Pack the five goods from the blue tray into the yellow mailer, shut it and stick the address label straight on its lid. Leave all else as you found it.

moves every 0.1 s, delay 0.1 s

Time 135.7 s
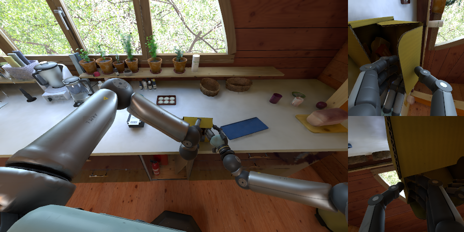C545 R557639368480503598402492480008t500486645i523511646m500512647r477512646e624596265 L535628362532535588517406531036t500528645i523474647m500474647r477474647e455555330 E509545

Rt500493500i500503500
Rt500499500
R500499498t500502500
R501498492500499499500m500500499
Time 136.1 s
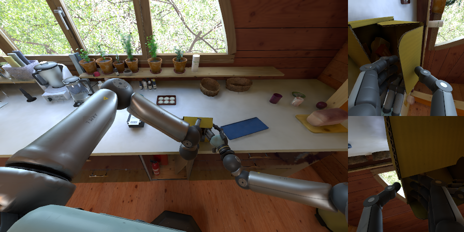C545 R557639368480503598402492480018t500479645i523515646m500516647r477516646e624596265 L535628362532535588517406531036t500528645i523474647m500474647r477474647e455555330 E509545

R503497484499499499500
R506495476499499499500e513491488
R511494471498499499500t500498500i500503500m500503500r500503500e516487484
R523490476497498498500t500494500i500507500m500507500r500507500e523477477 Lt500499500
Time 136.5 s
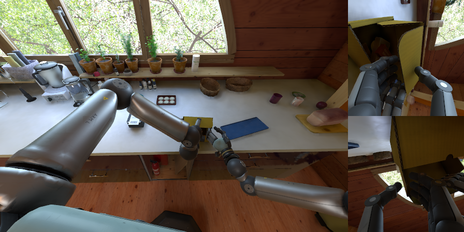C545 R559638360478505597403493479016t500482644i523515646m500516646r477516646e627594261 L535628362532535588517406531037t500528645i523474647m500474647r477474647e455555330 E509545

R534487483496497497500t500491500i500510500m500510500r500510500e527467472 Lt500499499
R539484492493496494500t500489500i500512500m500511500r500511500
R537482498491495490500t500488500i500512500m500512500r500512500
R526483504491496486500t500487500i500512500m500512500r500512500
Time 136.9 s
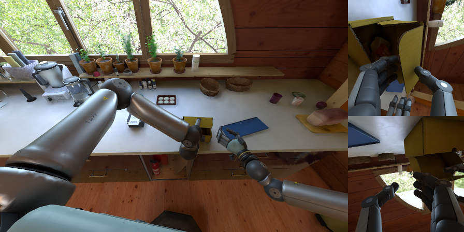C545 R574632354475515596403498475035t500473645i523526646m500526646r477526647e638580250 L535628363532535588517406531036t500528645i523474647m500474647r477474647e454555330 E509545

R514487508491496484500t500487500i500512500m500512500r500512500 Lt500499500
R507488510491496484500t500487500i500512500m500512500r500512500 L498499499
R506488511491497484500t500487500i500512500m500512500r500512500 Lt500500501
R506488511492497483500t500487500i500512500m500512500r500512500
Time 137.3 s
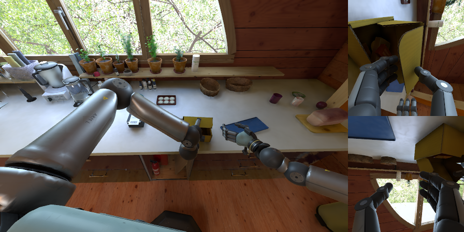C545 R580627358475533591407516468062t500459645i523540646m500539647r477540647e643567242 L534628362532535588517406531036t500528644i523474647m500474647r477474647e454555330 E509545

R506488511492496483500t500487500i500512500m500512500r500512500
R505489512491496483500t500487500i500512500m500512500r500512500
R504490513491495483500t500487500i500512500m500512500r500512500 Lt500499500
R503490516492494484500t500486500i500512500m500512500r500512500e495485524
